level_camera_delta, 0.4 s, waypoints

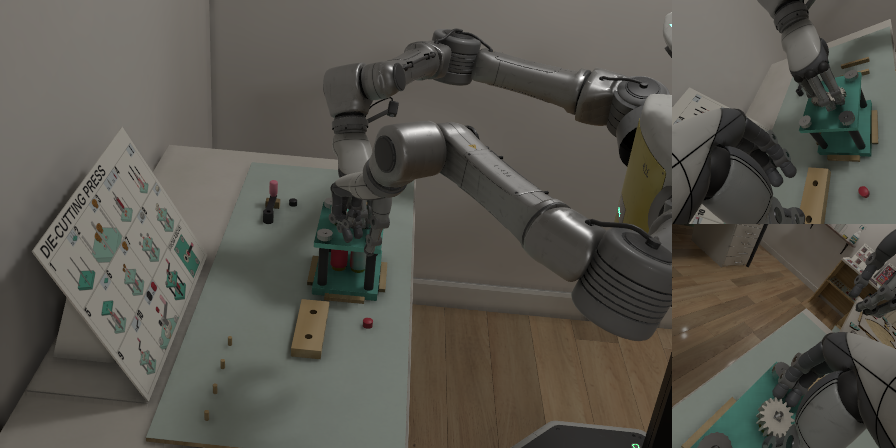R 89 813 1397, 3 100 0, 13 0 -99, 38, tips 14 24 134, 26 77 135, 7 78 136, -11 44 66. L 78 728 1174, 0 100 1, 55 0 -83, 30, tips 15 -28 134, 26 -73 135, 7 -74 135, -11 -44 71. Base. Camera 958, 3 51 86, 100 -5 0

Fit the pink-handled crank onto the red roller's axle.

R499490501500501500495t501503500i500496500m499495499r500499505 L500500500t500500500i500500500m500500500r500500500 B500500500
